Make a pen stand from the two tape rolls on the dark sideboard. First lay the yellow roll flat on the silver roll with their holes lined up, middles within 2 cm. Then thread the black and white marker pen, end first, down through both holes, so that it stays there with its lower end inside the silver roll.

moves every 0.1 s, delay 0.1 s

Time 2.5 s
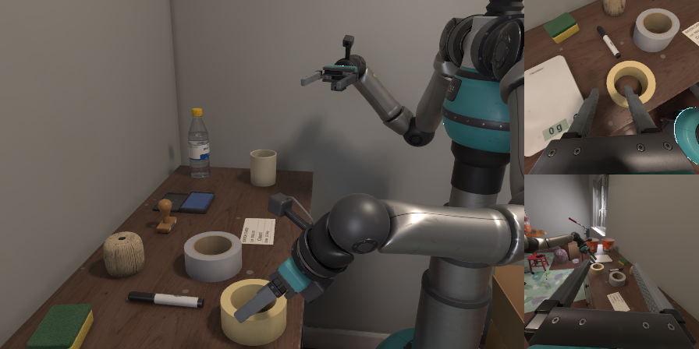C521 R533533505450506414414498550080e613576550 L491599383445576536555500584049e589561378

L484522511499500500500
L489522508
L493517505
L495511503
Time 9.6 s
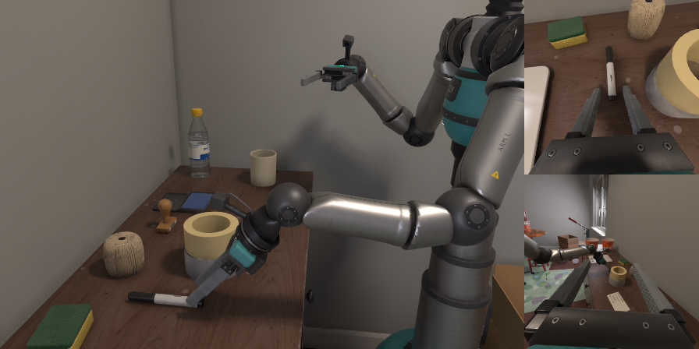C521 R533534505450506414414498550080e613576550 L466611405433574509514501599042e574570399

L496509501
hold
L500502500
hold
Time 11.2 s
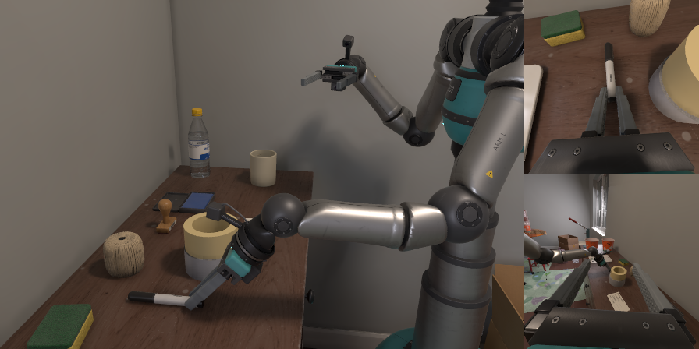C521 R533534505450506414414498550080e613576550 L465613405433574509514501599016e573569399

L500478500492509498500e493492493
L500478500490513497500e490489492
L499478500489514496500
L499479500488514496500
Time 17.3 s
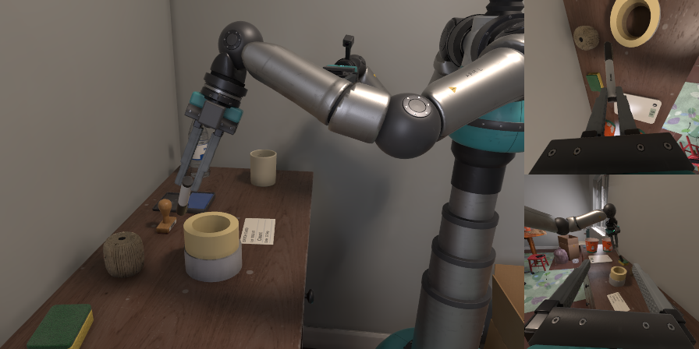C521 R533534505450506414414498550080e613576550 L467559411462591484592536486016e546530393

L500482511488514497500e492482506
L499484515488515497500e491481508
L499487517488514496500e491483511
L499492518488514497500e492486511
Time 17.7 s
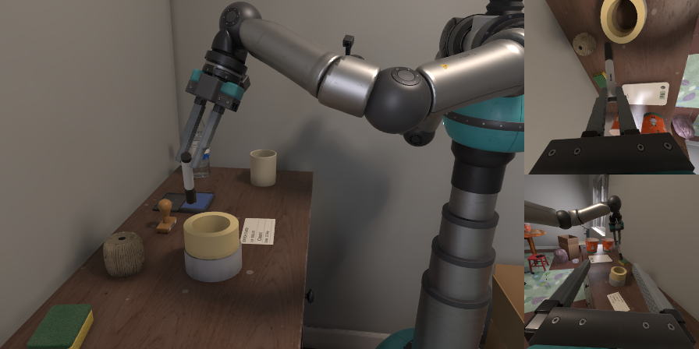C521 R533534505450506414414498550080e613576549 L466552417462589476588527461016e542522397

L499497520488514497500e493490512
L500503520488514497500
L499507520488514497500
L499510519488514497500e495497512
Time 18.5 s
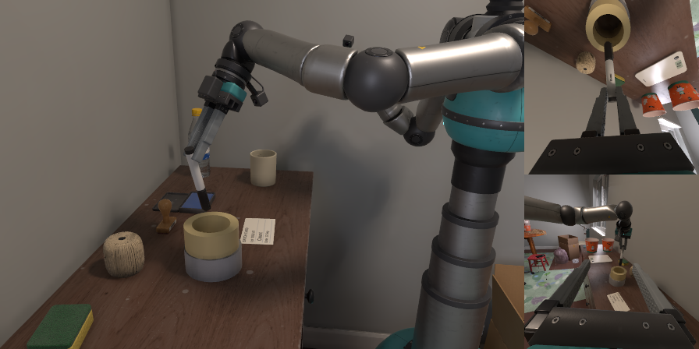C521 R533534505450506414414498550080e613576549 L466558432457583463566500425016e538519406

hold
L500500500500500500500
hold
hold
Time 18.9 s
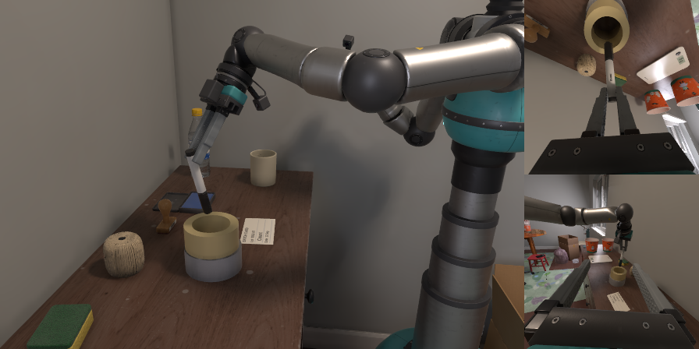C521 R533534505450506414414498550080e613576549 L466558432457582463564499423016e538519406

L501516500
L502534500500499501500
L502544500
L501544501
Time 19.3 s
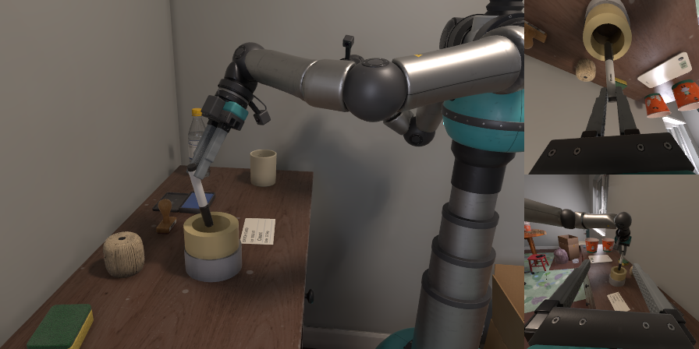C521 R533534505450506414414498550080e613576549 L466570432456581462565499424016e539525406

L501540501
L500531500
L500523500
L500517500
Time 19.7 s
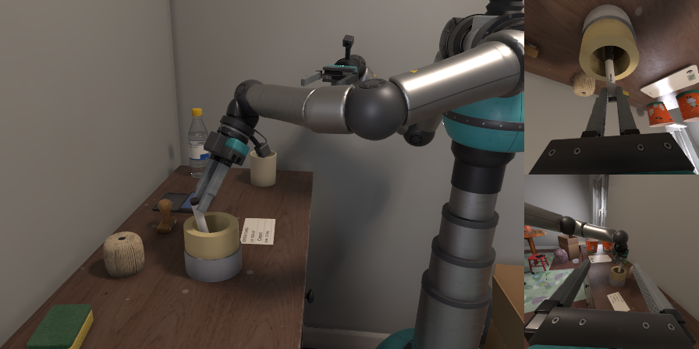C521 R533534505450506414414498550080e613576549 L466585432456582462565500424016e540531407

L500512500
L501508500
L501504500
hold
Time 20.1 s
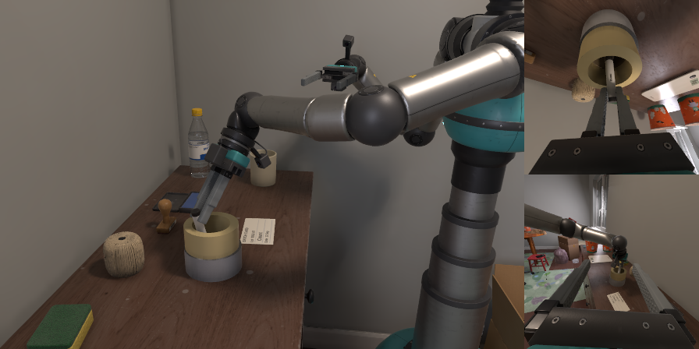C521 R533534505450506414414498550080e613576549 L467588432456581462565500424016e540532408

hold
L500500500499500500526
hold
hold
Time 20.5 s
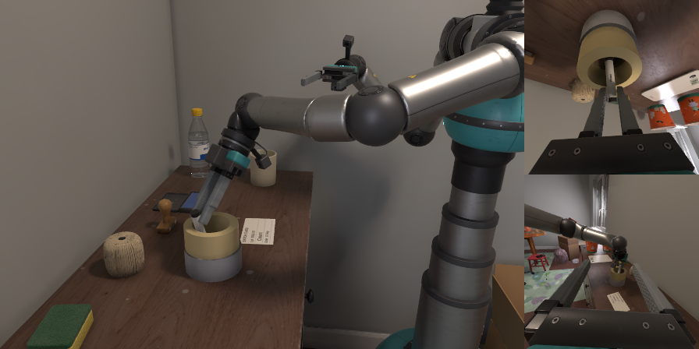C521 R533534505450506414414498550080e613576549 L467588432456581461565499424029e540532408

hold
hold
hold
L500499501
L503493503
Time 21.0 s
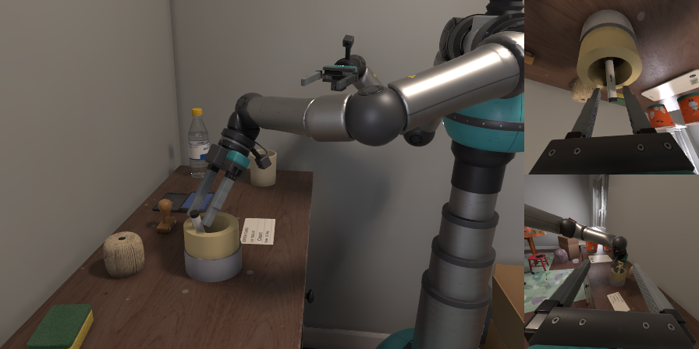C521 R533534505450506414414498550080e613576549 L467588432456581461565499424042e540532408

L507485507501500500527
L512475511
L516467513500500500536
L516462514
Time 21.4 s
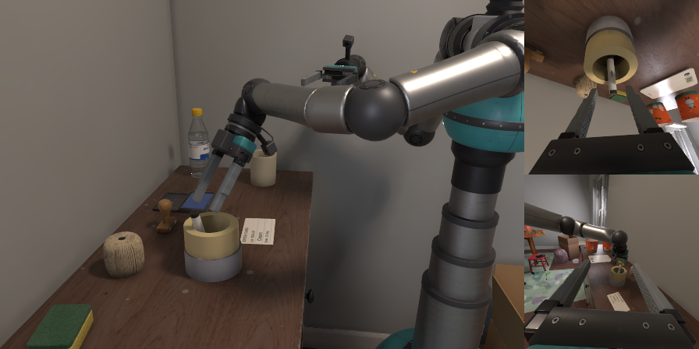C521 R533534505450506414414498550080e613576549 L472578437456581462565500424062e539528407

L515463513e495478500
L512468511e495477501
L509476508e496482503
L505487505e498489502
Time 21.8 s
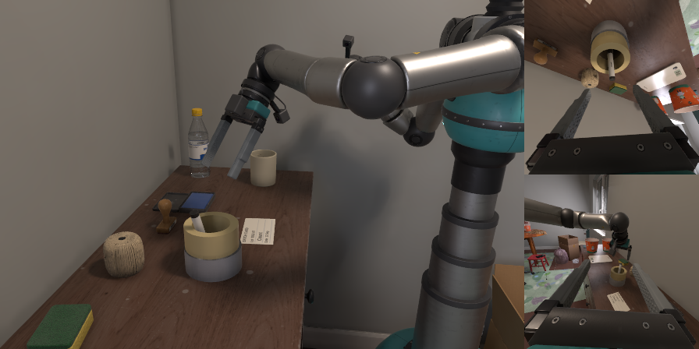C521 R533533505450506414414498550080e613576550 L477564442456581462565500424080e538520407

Le499495501
hold
hold
hold
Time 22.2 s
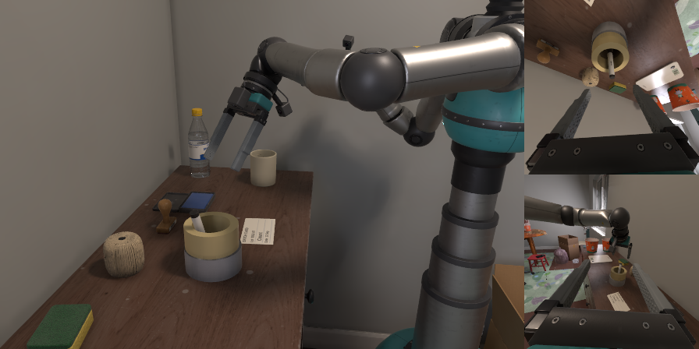C521 R533534505450506414414498550080e613576549 L478563442456581462565499424080e537519407

hold
hold
hold
hold
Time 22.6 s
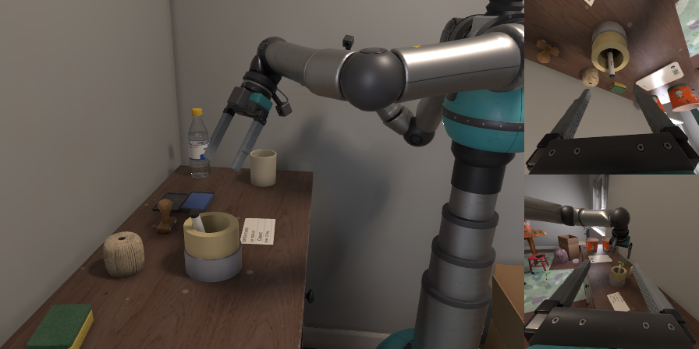C521 R533534505450506414414498550080e613576550 L478563442456581462565499424080e537519407

hold
hold
hold
hold
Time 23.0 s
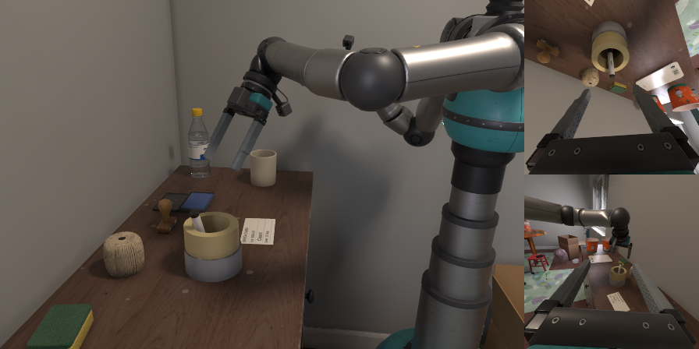C521 R533534505450506414414498550080e613576550 L478563442456581462565499424080e537519407

done
